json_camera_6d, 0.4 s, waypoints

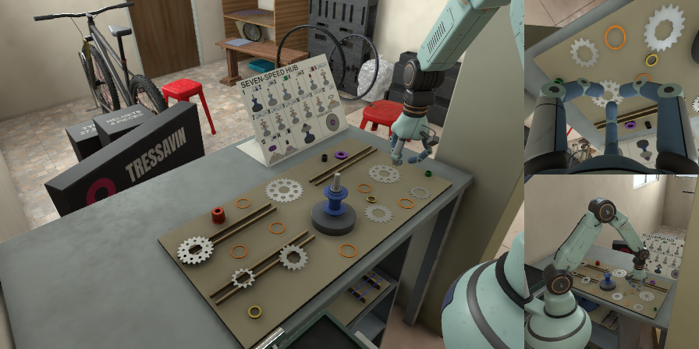R 397 -36 981, 3 82 57, -97 -12 22, 24, tips 0 -20 133, 17 10 132, -17 10 132. Base. Camera 1490, -4 -81 -58
{"arm": {"position": [0.397, -0.036, 0.981], "rotation": [-0.255, 0.557, -0.790, -0.966, -0.124, 0.225], "gripper": 0.024, "thumb": [0.000, -0.020, 0.133], "index": [0.017, 0.010, 0.132], "middle": [-0.017, 0.010, 0.132]}, "base": [0.000, 0.000, 0.000]}

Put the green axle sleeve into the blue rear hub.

{"arm": {"position": [0.517, -0.032, 1.070], "rotation": [0.139, 0.575, -0.806, -0.990, 0.110, -0.092], "gripper": 0.025, "thumb": [0.000, -0.021, 0.132], "index": [0.017, 0.011, 0.133], "middle": [-0.017, 0.010, 0.133]}, "base": [0.000, 0.000, 0.000]}
